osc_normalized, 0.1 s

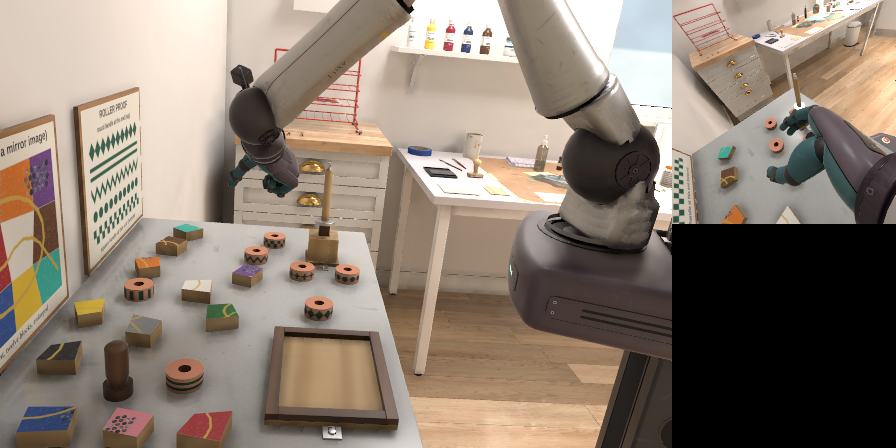R 604 -53 198, 65 -32 -69, -52 -85 -10, 62, tips 15 8 124, 24 85 125, 6 85 125, -10 40 66, -22 39 60. Base. Camera 191 792 453, 27 -91 -33, -94 -32 9

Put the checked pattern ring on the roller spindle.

[0.028, -0.131, -0.059, 0.006, 0.039, -0.057, -0.29, 0.000, 0.000, 0.000, 0.000, 0.000, 0.000, 0.000, 0.000, 0.000, 0.000, 0.000, 0.000, 0.000, 0.000, 0.000, 0.000, 0.000, 0.000]
